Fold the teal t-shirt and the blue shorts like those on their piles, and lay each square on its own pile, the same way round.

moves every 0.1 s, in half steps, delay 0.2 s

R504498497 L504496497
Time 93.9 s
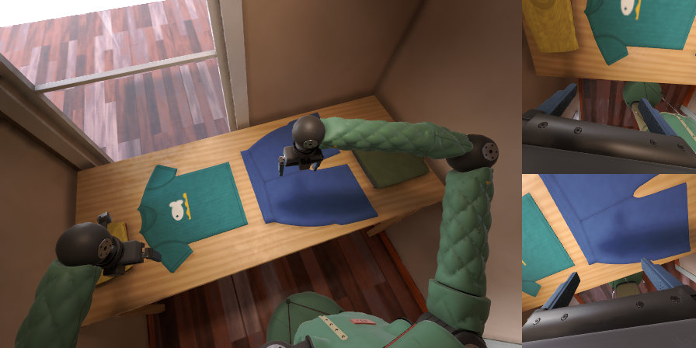C562 R531684349500600500599500516110e656648343 L414675271500600500599500516110e406641147

hold
L501498498
R501496498 L499502497500498500500
L500506496501496498500e489514508
L500510496501496498500e484522507
L498512495502496496500e482526508
L497516496502494496500e483526506
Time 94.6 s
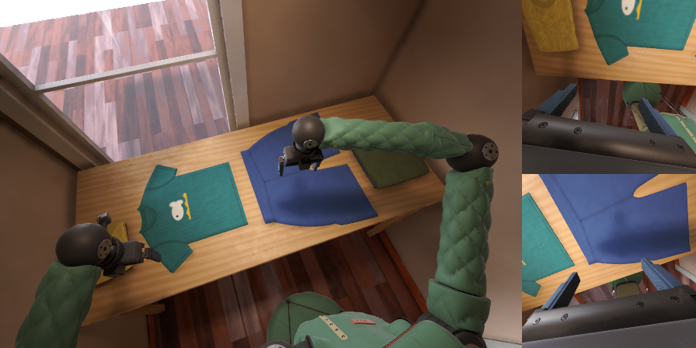C562 R531684349500600500599500516110e656648343 L414676271501600500598499518110e405642146

L498520495502492496500e480532507
L500522496500492496500e477536508
L501524498501492494500e476540510
L501528498501492494500e475544512
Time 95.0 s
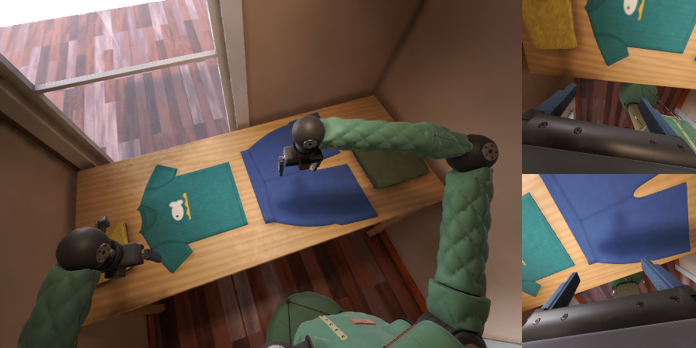C562 R531684348500600500599500516110e656648343 L413680270503600501598497522110e403647145

L503532499501492494500e474548511
L504534502501490494500e472552514
L505534503501490494500e472554517
L510536508499490493500e470558518
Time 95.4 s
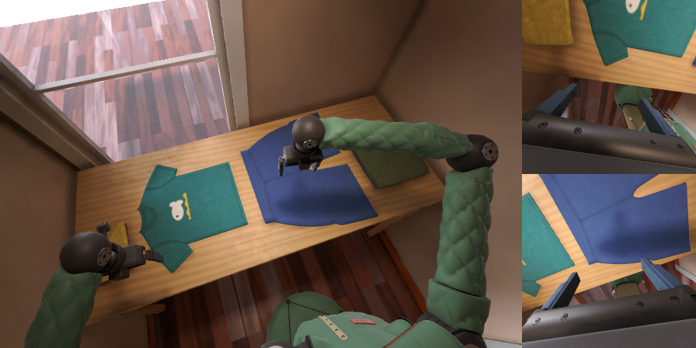C562 R531684349500600500599500516110e656648343 L413687270508600502596492527110e399656145

L513538509499490493500e470556525
L516540513499490493500e469560526
L519538515499492493500e469562531
L522538519499492493500e469564535
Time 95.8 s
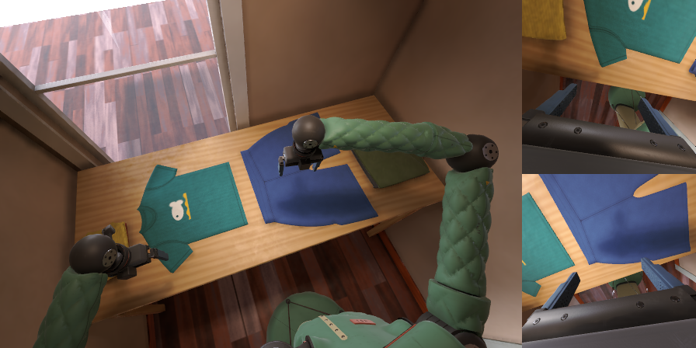C562 R531684348500600500599500516110e656648343 L414694272512599503593487534110e394667148

L525538521499492493500e471564541
L530538524499492493500e472560546
L536536527498492495500e473556549
L537530528497492496500e474550554
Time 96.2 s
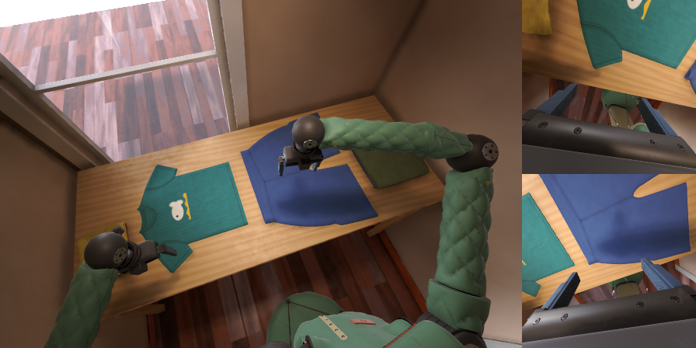C562 R531684349500600500599500516110e656648343 L418704276518598504590482540110e389679153

L541530529497494496500e476548560
L544526531497494496500e477546563
L547526531e480540565
L549520532498496499500e481536567
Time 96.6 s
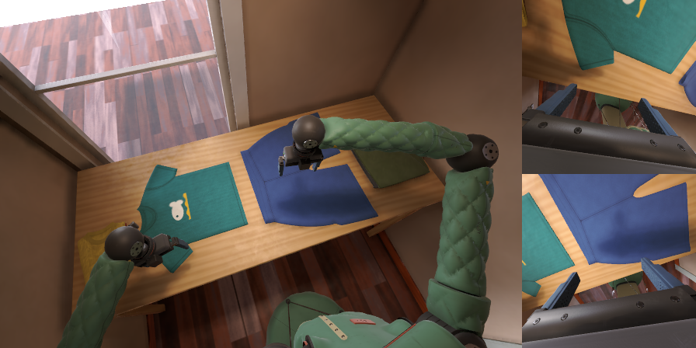C562 R531684349500600500599500516110e656648343 L425711282521598503587479545110e384689162

L549518532497496501500e482530570
L551516533497496501500e483526573
L552512531497496501500
L553510529496496503500
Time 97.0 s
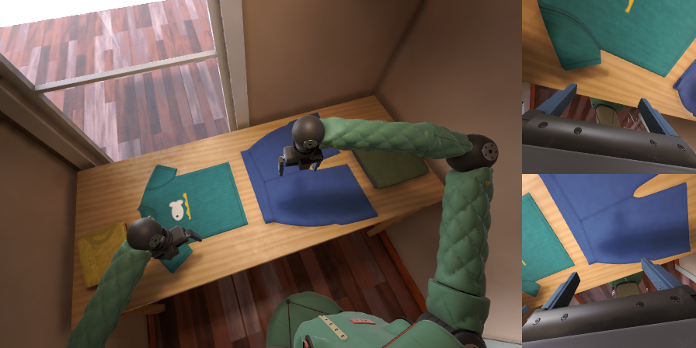C562 R531684349500600500599500516110e656648343 L435717289522597502585480549110e380697175

L552508526497496505500
L553506525499496506500
Re491506504 L549502523499496506500e495498566
L547500522499498506500e497492563
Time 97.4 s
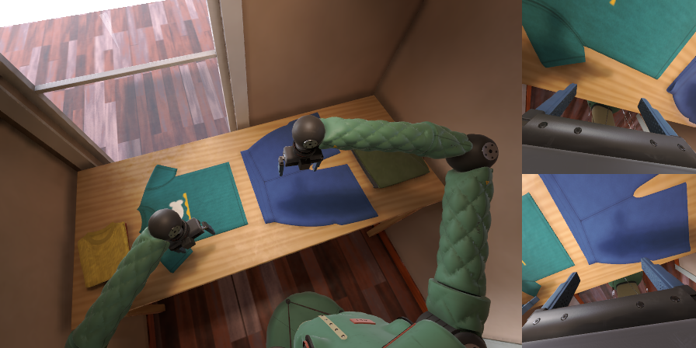C562 R531684349500600500599500516110e656648343 L445720296520598500584483552110e378700188

L550498521499496506500e500486566
L552498522498496508500e501480569
L543498517500498509500e502482558
L537496511500498509500e503482552
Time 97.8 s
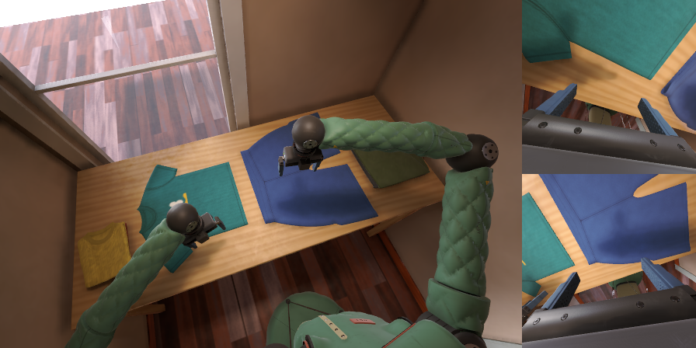C562 R531684348500600500599500516110e656648343 L454721300516599499583487554110e377699200

L534496509501496507500e504482546
L529496509501496507500e505482544
L527496508501498507500e505486541
L527496506501498507500e506480538
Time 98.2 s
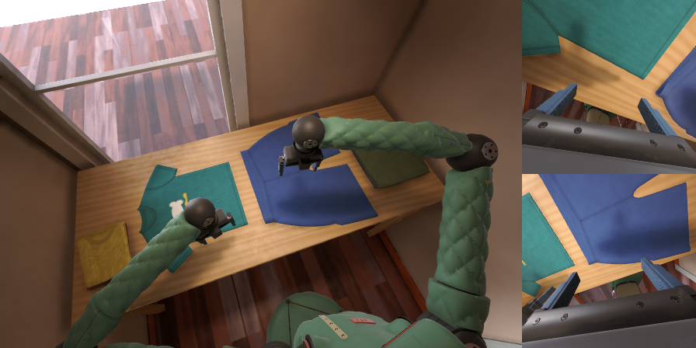C562 R531684349500600500599500516110e656648343 L462721304510599499583492556110e378694210

L525496505501498507500e505480532
L520494504501498507500e504484530
L517494502500498504500e504488525
L515494502500498504500e504488523
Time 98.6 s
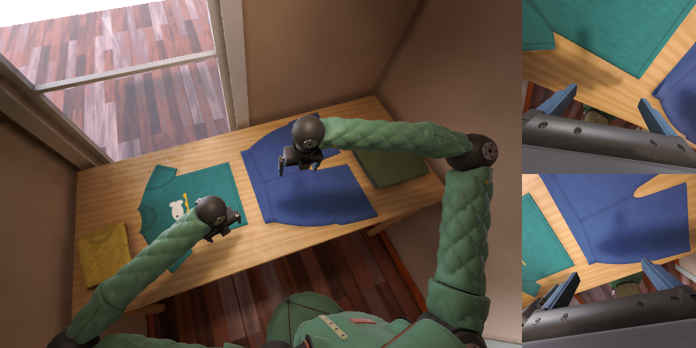C562 R531684349500600500599500516110e656648343 L467720305505600500582497557110e379690217

L511496501500498504500e502490517
L509496500501498503500e505494516
L507496499e502496508
L505496498502500501500
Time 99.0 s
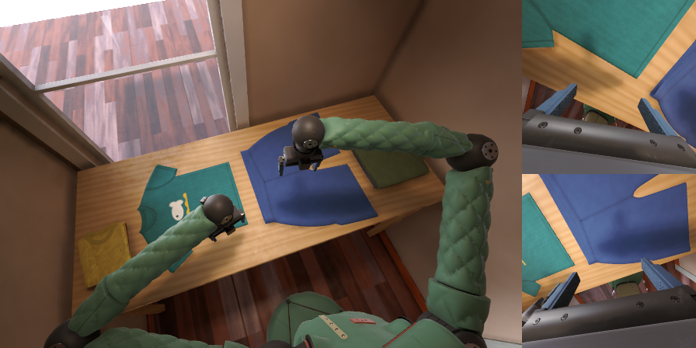C562 R531684348500600500599500516110e656648343 L470720306501600499581500558110e380687222

hold
hold
hold
hold
